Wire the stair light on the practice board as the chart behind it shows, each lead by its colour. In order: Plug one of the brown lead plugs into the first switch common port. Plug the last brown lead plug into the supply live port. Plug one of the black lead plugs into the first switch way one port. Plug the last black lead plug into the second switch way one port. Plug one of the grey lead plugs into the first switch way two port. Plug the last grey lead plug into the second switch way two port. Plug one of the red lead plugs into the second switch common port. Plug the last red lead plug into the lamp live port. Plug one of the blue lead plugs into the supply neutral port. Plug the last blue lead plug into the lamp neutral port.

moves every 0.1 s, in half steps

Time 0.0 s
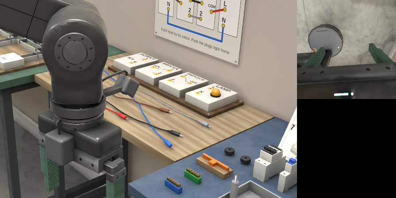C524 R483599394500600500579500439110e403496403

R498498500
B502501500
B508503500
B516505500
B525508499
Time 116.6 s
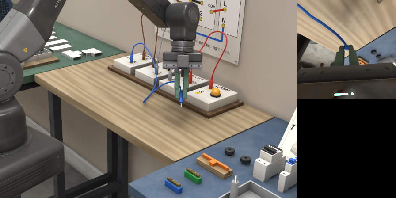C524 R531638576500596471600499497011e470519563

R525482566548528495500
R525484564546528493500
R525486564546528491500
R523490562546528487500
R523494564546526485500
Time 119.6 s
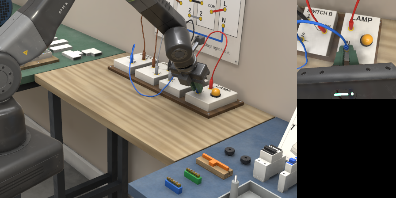C524 R547649616534579550583499444011e478526565

R498506500
R498500500
R498496500
R498494500
hold
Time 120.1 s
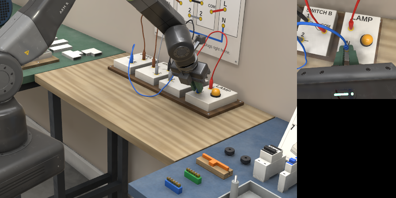C524 R548649616533581549583500444011e477526565

hold
hold
hold
R498498500
hold
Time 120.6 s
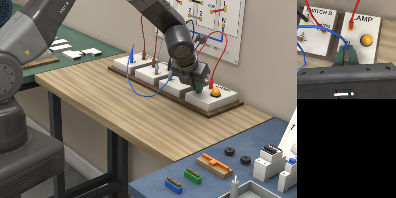C524 R548649616533581549583500444011e477526565

hold
hold
hold
R498498500500500500513
hold
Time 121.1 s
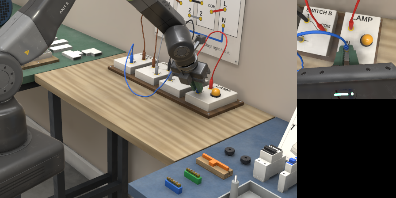C524 R548649616533581549583500444011e477526565

hold
hold
hold
R498498498
hold
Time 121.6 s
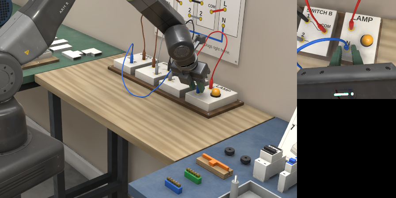C524 R548649616533581549583500444024e477526565

hold
hold
hold
hold
R492484492
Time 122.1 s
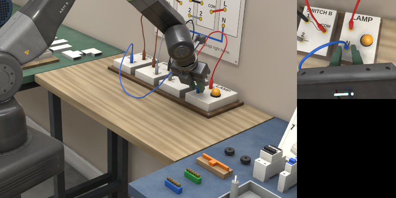C524 R548649616533581549583500444024e477526565

R486468482
R477446468498500502500
R467430459496500504500
R453418451490498506500
R441416447484500510500
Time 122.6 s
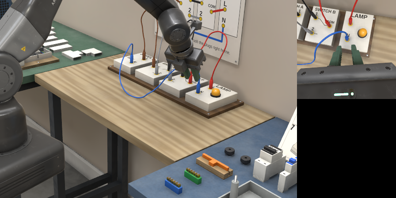C524 R541634607530583546583500445024e467514556

R431426447482500510500
R425440449484500510540
R435462461488500508540
R452478473494500506540
R472492486498500502536
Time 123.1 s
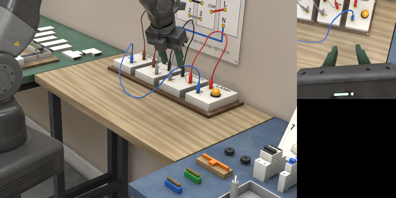C524 R524621595524590536583500445056e450502546

hold
hold
hold
hold
hold
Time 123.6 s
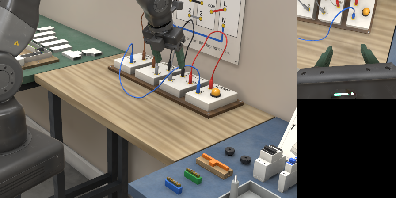C524 R523620595524590536583500445070e450501546

hold
hold
hold
hold
hold
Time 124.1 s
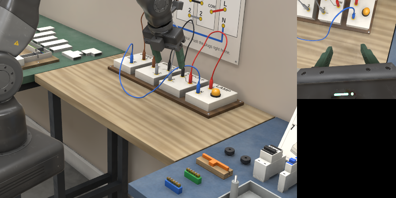C524 R523620595524590536583500445070e450501546

done
